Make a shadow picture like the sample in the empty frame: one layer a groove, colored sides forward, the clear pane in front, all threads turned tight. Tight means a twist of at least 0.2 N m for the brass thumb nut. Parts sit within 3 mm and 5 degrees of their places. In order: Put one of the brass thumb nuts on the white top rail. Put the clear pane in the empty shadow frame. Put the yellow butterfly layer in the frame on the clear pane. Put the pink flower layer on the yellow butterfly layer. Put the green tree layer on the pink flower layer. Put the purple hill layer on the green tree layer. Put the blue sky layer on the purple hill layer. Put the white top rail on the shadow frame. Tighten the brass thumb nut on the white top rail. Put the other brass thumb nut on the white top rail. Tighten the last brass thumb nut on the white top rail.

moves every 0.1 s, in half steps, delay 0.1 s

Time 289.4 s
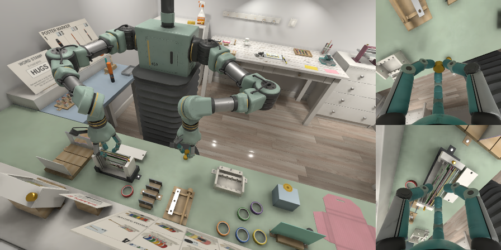C543 R425648368499600499530502595026t500479647i518510646m481510647e381580423 L511650369500600500402500518020t500519646i514491647m485491646e578587391

R374490581503498499500
R371496584 Lt501490495i492506495m510507495
R371498584503498499500
R371498584
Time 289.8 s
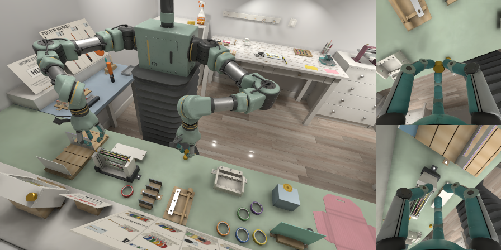C543 R405647380499600499530501596026t500479647i518510646m481510647e363579437 L511650369500600499402500518020t500519646i514491646m485490646e578587391

R376502582501498498500
R382512578
R404524564
R436536543
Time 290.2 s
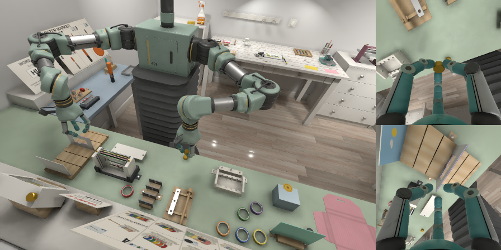C543 R385649393500600500529500596026t500479647i518510646m481510647e350579453 L511650369500600499402500518020t500519646i514491646m485490646e578587391

R468536522
R487528509
hold
hold
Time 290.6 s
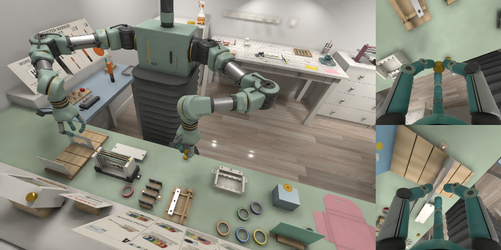C543 R381654395500600500529500596026t500479647i518510646m481510647e348582457 L511650369500600500402500518020t500519646i514491646m485490646e578587391

R501500503
hold
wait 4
R504498502 Lt501491496i492506496
hold
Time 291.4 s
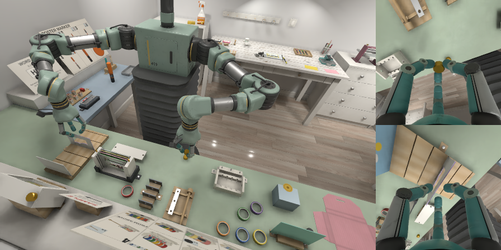C543 R381654395500600500529500596026t500479647i518510646m481510647e348582457 L511650369500600499402500518020t500519646i514491646m485490646e578587391

hold
hold
hold
R503508503t500506500i496498500m505498500
R503520503
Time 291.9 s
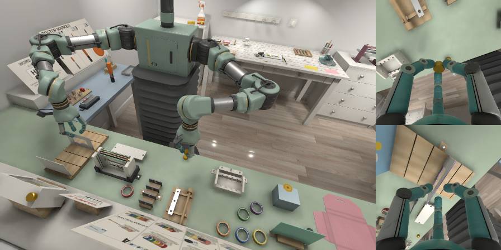C543 R381654395500600500529500596025t500480647i518510646m482510647e349582456 L511650369500600499402500518020t500519646i515491646m485490646e578587391

R503528503t500506500i496498500m505498500
R504528502t500506500i496498500m505497500
R502520501t500506500i496498500m505497500
Rt500506499i496498500m505497499
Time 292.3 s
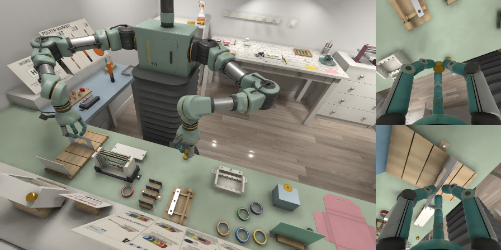C543 R382659395500600500529500596011t500488647i513508647m488507647e349585456 L511650369500600499402500518020t500519646i515491646m485490646e578587391

Rt500506499i496497500m505497499
Rt500504500i496497500m505497500
Rt500500499i498498500
Rt500499499i500500499m505496499
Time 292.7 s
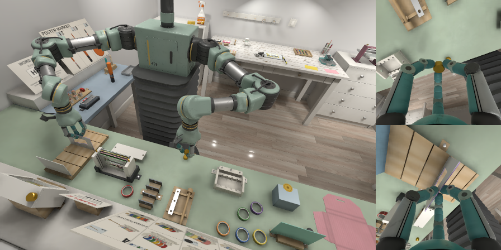C543 R382660395500600500529500596004t500491647i510506647m492506648e349585456 L511650369500600499402500518020t500519646i515491646m485490646e578587391

Rt500507496i493495495m507495495
R501494503t500518491i481489487m518488486
R501474503t500526484i472483477m527483475
R501450503t500527483i471483476m529482473
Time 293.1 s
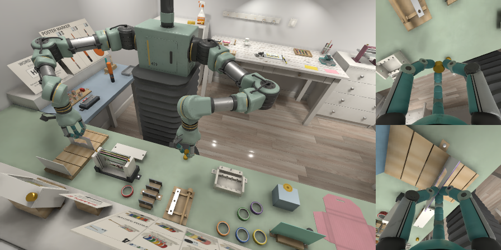C543 R382659395500600500529500596000t500493646i506505645m495505646e349585456 L511650369500600499402500518020t500519646i515491646m485490646e578587391

R501418503i473483476
R501394503t500525483i473483476
R502376501m527481474
R502372501m528481474
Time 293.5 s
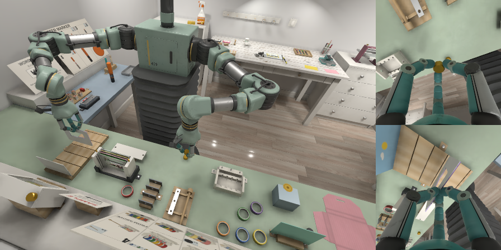C543 R382644395500600500529500596000t500493646i506505645m495505646e348577457 L511650369500600499402500518020t500519646i515491646m485490646e578587391

R502384501
R501406503
R501438503
hold
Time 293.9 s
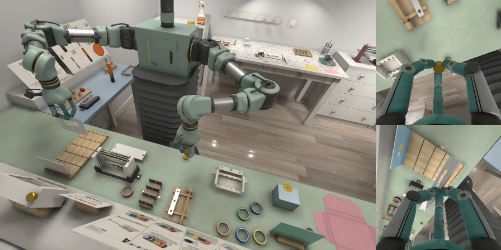C543 R382628395500600500529500596000t500493646i506505645m495505646e349568458 L511650369500600499402500518020t500519646i515491646m485490646e578587391

R501486503
hold
hold
hold
R518498491
